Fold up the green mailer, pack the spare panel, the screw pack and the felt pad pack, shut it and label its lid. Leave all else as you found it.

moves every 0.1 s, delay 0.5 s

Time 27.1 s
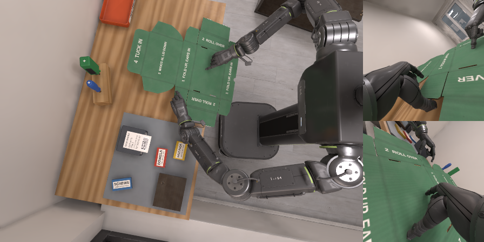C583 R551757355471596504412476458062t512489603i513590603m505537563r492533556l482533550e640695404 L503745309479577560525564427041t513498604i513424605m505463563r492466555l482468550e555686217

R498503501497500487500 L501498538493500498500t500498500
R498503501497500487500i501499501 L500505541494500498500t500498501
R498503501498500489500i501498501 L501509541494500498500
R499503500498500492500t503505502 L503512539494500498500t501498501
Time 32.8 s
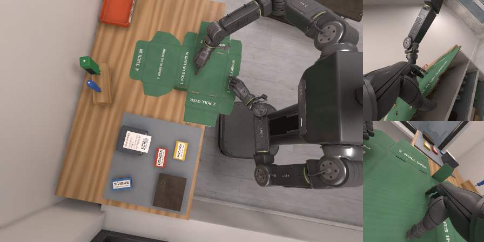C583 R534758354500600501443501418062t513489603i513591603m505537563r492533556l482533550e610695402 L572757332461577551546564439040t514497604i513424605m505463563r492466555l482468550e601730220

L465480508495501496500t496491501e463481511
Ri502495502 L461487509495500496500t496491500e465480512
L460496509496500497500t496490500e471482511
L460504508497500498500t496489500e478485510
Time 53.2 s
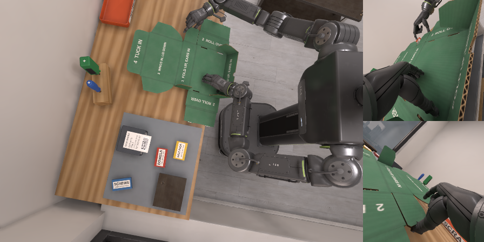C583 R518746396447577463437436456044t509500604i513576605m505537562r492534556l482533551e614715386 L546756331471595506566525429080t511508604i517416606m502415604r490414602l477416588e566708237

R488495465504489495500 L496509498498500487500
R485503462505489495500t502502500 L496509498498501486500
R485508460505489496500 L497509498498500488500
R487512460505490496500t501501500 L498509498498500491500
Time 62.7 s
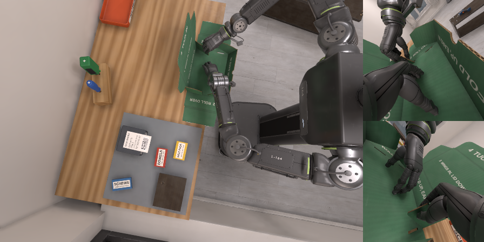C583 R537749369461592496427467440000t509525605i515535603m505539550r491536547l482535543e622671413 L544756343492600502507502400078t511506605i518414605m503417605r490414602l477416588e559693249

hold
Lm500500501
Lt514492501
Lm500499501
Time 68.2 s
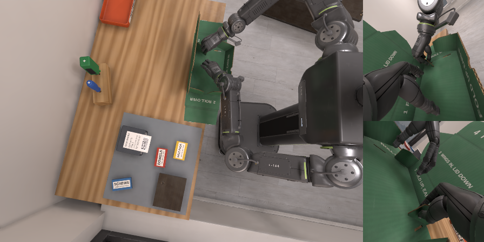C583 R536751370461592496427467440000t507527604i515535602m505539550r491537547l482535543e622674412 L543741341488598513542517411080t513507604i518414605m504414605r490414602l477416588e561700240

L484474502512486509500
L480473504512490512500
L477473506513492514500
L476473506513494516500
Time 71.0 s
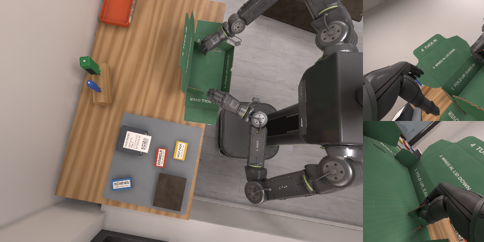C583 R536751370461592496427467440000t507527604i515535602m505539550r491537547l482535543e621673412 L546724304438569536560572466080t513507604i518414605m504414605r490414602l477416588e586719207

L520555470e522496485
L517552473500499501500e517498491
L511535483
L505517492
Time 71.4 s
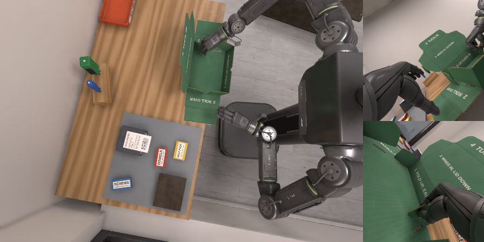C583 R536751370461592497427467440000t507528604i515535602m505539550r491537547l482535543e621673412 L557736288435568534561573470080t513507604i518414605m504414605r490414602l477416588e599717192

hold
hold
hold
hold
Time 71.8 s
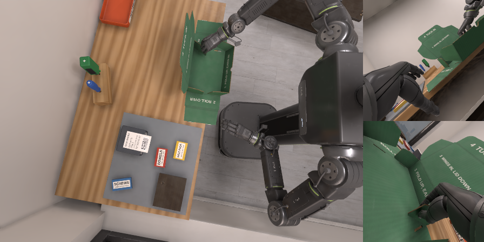C583 R536751370461592497427467440000t507528604i515535602m505539550r491537547l482535543e621673412 L565754277433567533560575471080t513507604i518414605m504414605r490414602l477416588e607716185

hold
L497501501
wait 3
L499513505500499500500
L499526508500497500500
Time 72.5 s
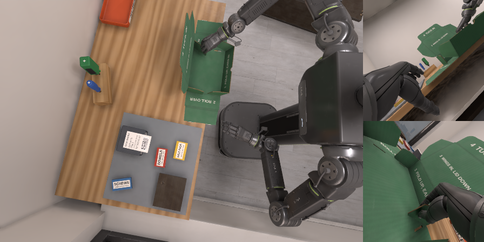C583 R536751370461592497427467440000t507528604i515535602m505539550r491537547l482535543e621673412 L566757276433567533560574471080t513507604i518414605m504414605r490414602l477416588e608716185

L500534509500496500500
L499535509500496500500
R499512494 L493532509500497499500
R499512494 L485527509499497499500
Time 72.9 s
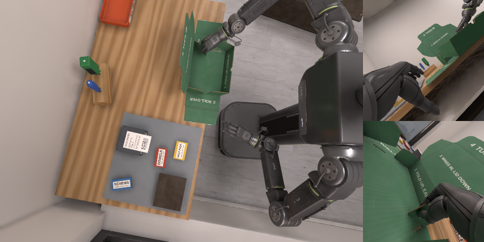C583 R536751370461592497427467440000t507528604i515535602m505539550r491537547l482535543e621673412 L565757276433567533560574471080t513507604i518414605m504414605r490414602l477416588e608716185

L475517508
L470505507
L477484505e486495497
L487465503
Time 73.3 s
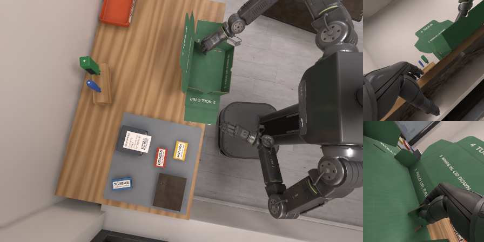C583 R536751370461592497427467440000t507528604i515535602m505539550r491537547l482535543e621673412 L565767278431566530561575474080t513507604i518414605m504414605r490414602l477416588e610721192

L495453505
L498449510
L501451518m499498500
R500513494 L502454525e494503509
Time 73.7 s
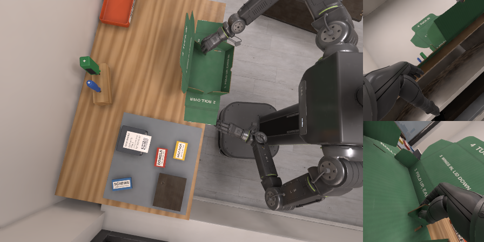C583 R536751370461592497427467440000t507528604i515535602m505539550r491537547l482535543e621673412 L558774281431567528562575475080t513507604i518414605m504414605r490414602l477416588e608724198

L503459533e493508519
L504464538e499515528
L505472543e507520536
L506478546i501497499e509520542
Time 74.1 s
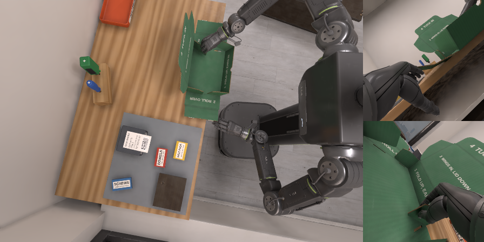C583 R536751370461592496427467440000t507527604i515535602m505539551r491537547l482535543e621673412 L556759283431567528562574475079t513507604i518414605m504416605r490414602l477416588e605721194

L506486549e515520548
L505493550e515517549
L506503544m500501500
L503509536
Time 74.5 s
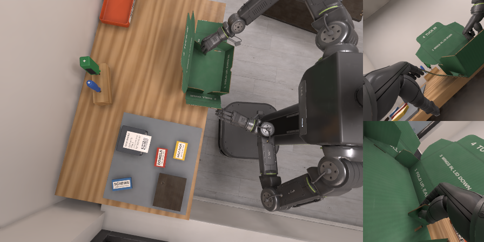C583 R536751370461592496427467440000t507528604i515535602m505539550r491537547l482535543e622674412 L557745291431567528562574475079t513507604i517416606m503414605r490414602l477416588e604724199

L492509525498501495500
L480505518496501490500i503499500
L472503513495502487500
L471502510494505485500
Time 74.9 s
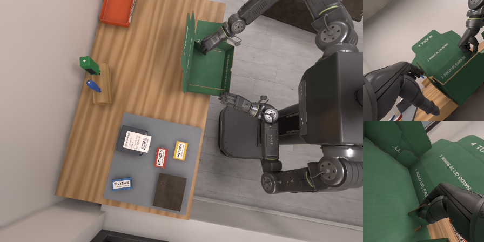C583 R536751370461592497427467440000t507528604i515535602m505539550r491537547l482535543e622674412 L559738307431567528562574475080t513507604i517415605m503414605r490414602l477416588e608731216

L478504508493509484500i503503502e473493503
L485505507492512485500i502504502e467490498
L491508506492513486500t500498501i502505502e468488495
L494510505492513487500t500497501
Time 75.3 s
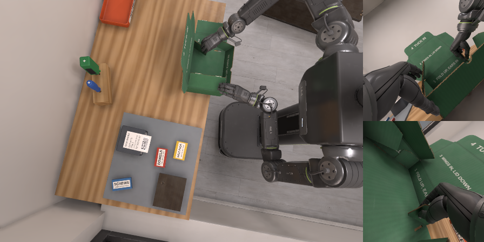C583 R536751370461592497427467440000t507528604i515535602m505539551r491537547l482535543e621674412 L558740319434570527565571474080t513507604i516412604m503415605r490414602l477416588e609733226

L496508504494510491500t500496501i501503501
hold
Lt499496501m501501500
L498504501i500503501
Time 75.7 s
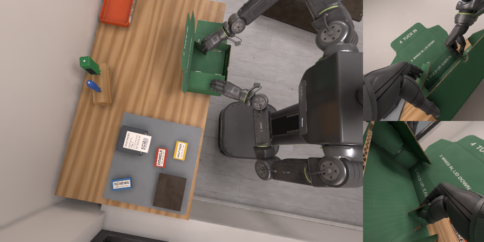C583 R536751370461592497427467440000t507528604i515535602m505539551r491537547l482535543e622674412 L552741322450583526574556462080t513509604i518412605m503415605r490414602l477416588e600731228

Lt499496501
L498504500499501499500m501504500r500503500l500503501
L501504496499508499500t499498500i499507500m501509500r500509500l500507503
L504505491500515500500i499511500m501513500r500512500l500511504
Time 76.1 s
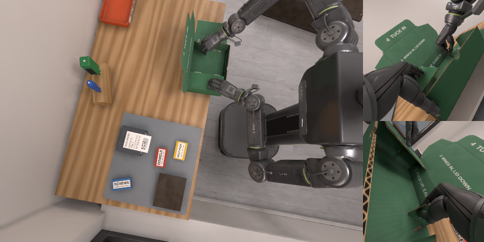C583 R536751370461592497427467440000t507528604i515535602m505539551r491537547l482535543e622674412 L551743323463589525574545450080t513508604i519414605m502413605r490414602l477416588e593727227

L503505487500520500500m500513501r500512500l500512502
L499505486501522500500i500512500m500513501r500512500l500512500
L492505490501523500500i500513500m500513500r500512500
L485505494501523500500t500490502i500503501m500502500r500501500l500493499
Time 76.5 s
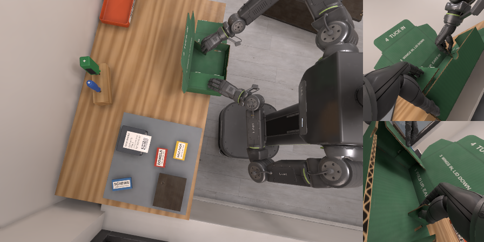C583 R536751370461592497427467440000t507528604i515535602m505539550r491537547l482535543e622674412 L551743323464590525574544449080t513507604i518414605m503413605r490415602l477418589e593727227

L480505497501522500500r500501500l500489500
L477506499502522500500i500499500
L475505501502522500500r500501500
L474504502502522500500
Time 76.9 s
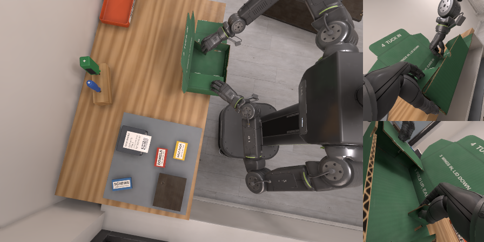C583 R536751370461592497427467440000t507528604i515535602m505539550r491537547l482535543e622674412 L552743320469589535558546433070t512506604i517425605m503421605r490425602l477435592e588723216

L474503502502522500500t500498499i500503500m500501500l500501500
L474503502502522499500l500502500
L475503502501522499500r500501500
L475503501499521499500t500498500i499505500m500503500l500502500
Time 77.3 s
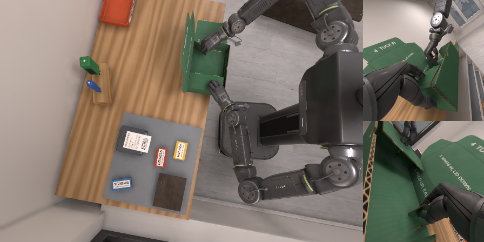C583 R536751370461592497427467440000t507528604i515535602m505539551r491537547l482535543e622674412 L548743320477587543539549422060t512497606i518425606m503422605r490426602l477425592e577713209

L477503500497520500500t500497500i499506500m500504500r500501500l500503500
L479504500495518500500
L484506500493512500500
L487509501489506500500r500501500e495483525
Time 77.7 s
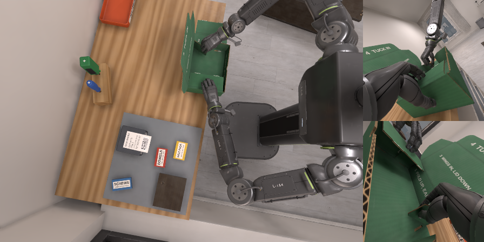C583 R536751370461592497427467440000t507528604i515535602m505539551r491537547l482535543e622674412 L540744321492585552513553416057t512494605i518426605m503423605r490427602l477427592e561694211

L492514502484501501500e496484524
L495517503480500502500e497479529
L497519504477500503500e498477537
L498519504476500503500e501475542
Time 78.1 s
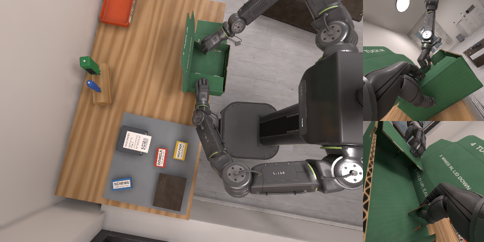C583 R536751370461592497427467440000t507528604i515535602m505539550r491537547l482535543e622673412 L533744322504586551493551414053t512492605i518427605m504425605r490428602l477430592e550675224

L499518504477499503500t500497499i500506500m500503500l500503500e504476545
L498516503479499503500i500506500e506482543
L498511502486500502500t500496500i500507500m500504500l500503500e506488530
Lt500496500i500508500m500505500r500501500l500504500
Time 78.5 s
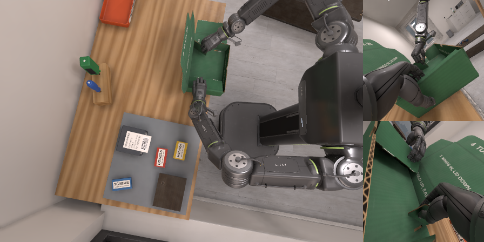C583 R536751370461592497427467440000t507528604i515535602m505539550r491537547l482535543e622673412 L531747322504594535489535407051t512491605i518428605m503426605r490428602l477430592e548669234

L498503500t500496500m500505500l500504500
Lt500495499i500507499m500505499l500505500
Lt500495499i500507499m500505499r500501500l500505500
Lt501495499i500508499
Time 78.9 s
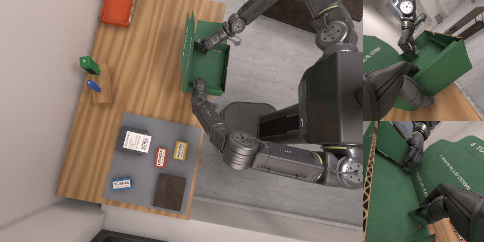C583 R536751370461592497427467440000t507527604i515535602m505539550r491537547l482535543e622673412 L531753323501600509489509401046t512489604i518431605m503429605r490429602l477432592e549661248

Lt501495499i500508499m500504500l500503500
Lt501494499i499508499m500504500r500501500l500502500
Lt500493499i499508499m500504500l500502500
Lt500491499i499508499m500504500r500502500l500503500
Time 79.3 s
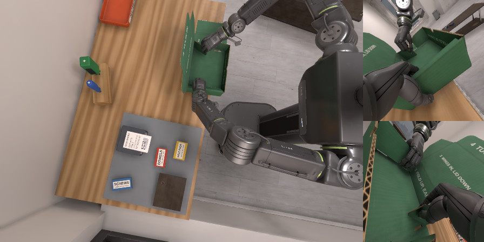C583 R536751370461592497427467440000t507527604i515535602m505539550r491537547l482535543e622673412 L531754323501600506489506401036t513484604i518436605m503434605r490430602l477437592e550660252

Lt500490498i500509499m500504500l500503500
L499501500t501488497i500509498m500504499l500503500
L499501499t501486496i500509498m500504499r500502500l500503500
L499501499t501485496i500509498m500504499l500503500e499502495
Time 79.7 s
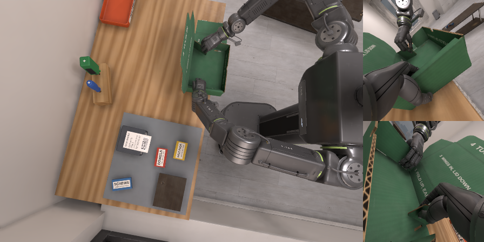C583 R536751370461592497427467440000t507527604i515535602m505539550r491537547l482535543e622673412 L531754323500600505489505401028t513480604i518440605m504438605r490430602l477441592e550660252

L499500499t501485496r500502500e498503495
L499500499500502500500t501485496i500508498m500503500r500502500l500502500e499502495
L500500499501503500500t501484495i500509498m500504500r500503500l500502500e498505494
L500500499503504499500t501484494i499510497l500502500e498508490
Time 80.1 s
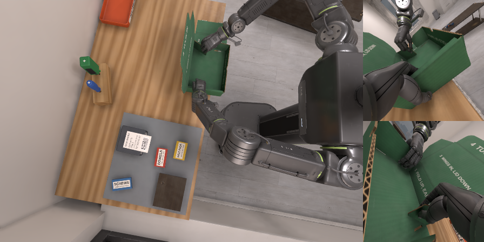C583 R536751370461592497427467440000t507527604i515535602m505539550r491537547l482535543e622673412 L531754322500600505489505401021t513478603i517445605m504443604r490432602l477444592e550660252

L500500499505504498500t501483493i499511497m500504499r500503500l500503500
L499500499506505498500t501482493i499512496m500505499r500503500l500503500
L499500499507505498500t502481493i500513496e499517481
L499499499508504499500t502480492i500513495m500505499r500503500
